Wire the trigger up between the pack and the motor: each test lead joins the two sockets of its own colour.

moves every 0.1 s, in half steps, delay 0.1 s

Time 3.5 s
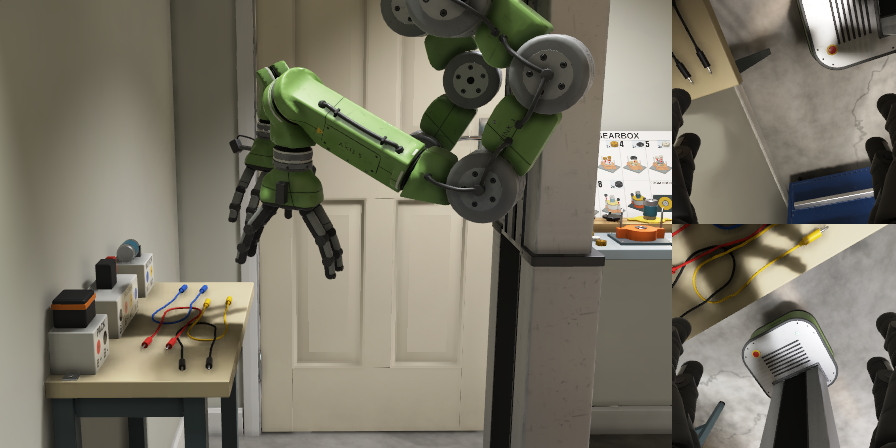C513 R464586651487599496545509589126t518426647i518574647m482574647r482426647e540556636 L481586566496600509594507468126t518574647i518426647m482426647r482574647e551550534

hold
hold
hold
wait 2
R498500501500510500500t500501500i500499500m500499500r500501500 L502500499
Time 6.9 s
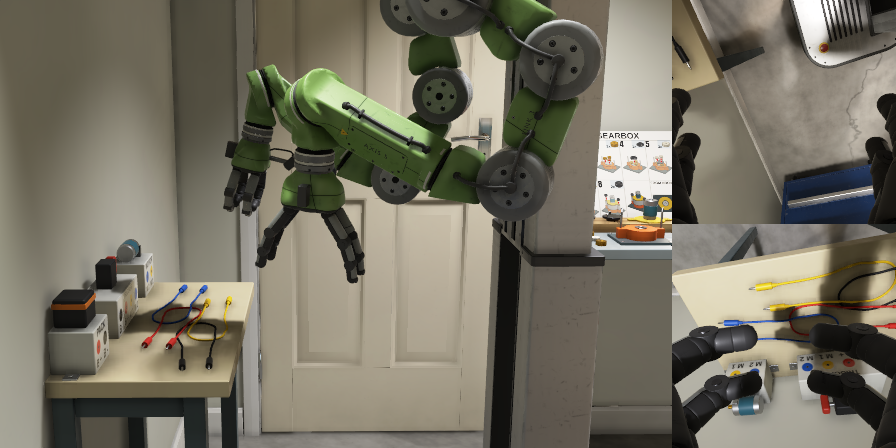C513 R453587659478597504482500402032t518476630i518524630m482524630r482476630e530565639 L490586561496600509594507468126t518574647i518426647m482426647r482574647e561549531

R497498505489558505500 L507500496
R497498505487558506500 L508500498
R497498503487560506500 L510500497
R497496503487560506500 L509500495
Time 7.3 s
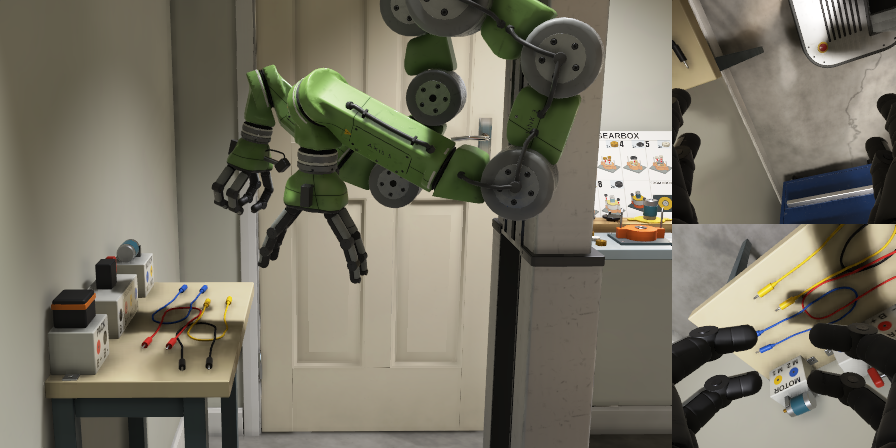C513 R452587660476597505442490419032t518476630i518524630m482524630r482476630e529567639 L491586560496600509594507468126t518574647i518426647m482426647r482574647e562548530

R497496503487558504500 L507500496
R499498504487558504500e496502501 L507500496e502508499
R499496504487558506500 L507498496e502510499
R499496502487554506500 L507498496
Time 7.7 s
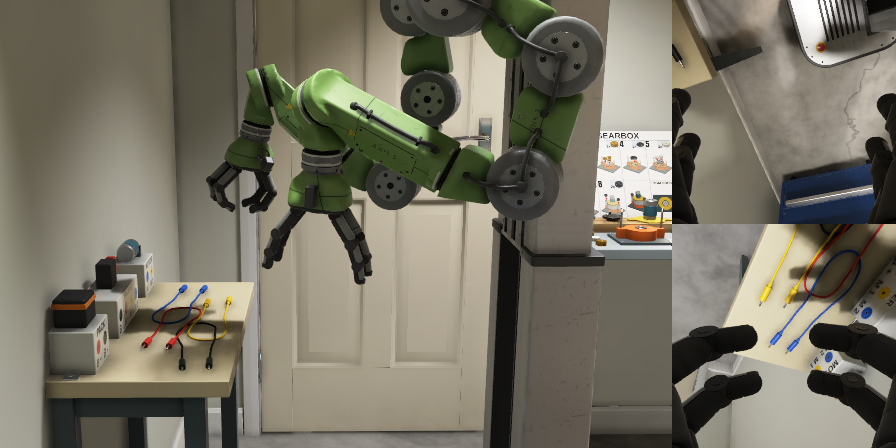C513 R451586660475597506414481453032t518476630i518524630m482524630r482476630e528568639 L492586559496600509594507468126t518574647i518426647m482426647r482574647e564549530

R499496502487550506500
R499496504491540505500 L506500498
R501498502493528504500
R500498500497516503500
